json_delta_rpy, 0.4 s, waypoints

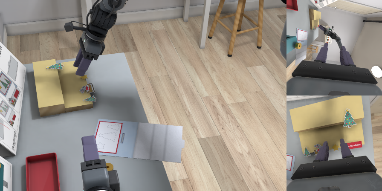R 486 -617 65, 44 2 -90, 4 -100 0, 39. L 512 -80 241, -1 -100 0, 0 0 100, 41. Camera 550 529 911, -19 -74 -65, -97 23 2

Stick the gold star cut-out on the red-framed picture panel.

{"right": {"position": {"x": 0.1, "y": -0.2, "z": -5.3}, "rotation": {"roll": 0.0, "pitch": -0.1, "yaw": 0.5}}}
